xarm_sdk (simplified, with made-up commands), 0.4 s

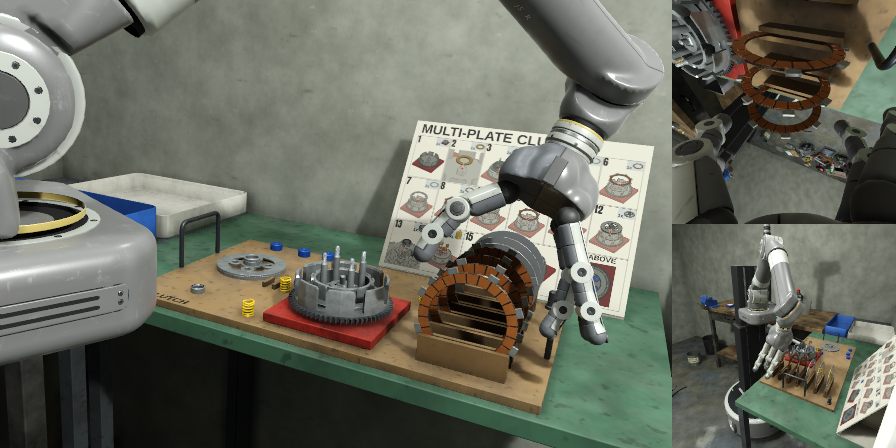R 522 -177 128, -47 15 -87, 37 -86 -35, 143, tips 0 -84 175, 30 124 157, 0 82 178, -30 123 159. Camera -69 -545 360, 66 71 -25, 74 -66 7
arm.set_servo_cartesian([522.1, -177.4, 127.6, -158.1, 20.6, 31.5])
arm.set_gripper_position(796)
arm.move_thumb(0.0, -84.2, 175.5)
arm.move_index(30.3, 124.5, 156.9)
arm.move_middle(0.0, 81.7, 178.1)
arm.move_ring(-30.3, 122.8, 158.7)

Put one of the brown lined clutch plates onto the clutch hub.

arm.set_servo_cartesian([516.7, -167.3, 91.5, -156.5, 19.9, 31.6])
arm.set_gripper_position(799)
arm.move_thumb(0.0, -84.3, 175.4)
arm.move_index(30.3, 123.8, 157.6)
arm.move_middle(0.0, 81.5, 178.0)
arm.move_ring(-30.3, 125.1, 156.9)
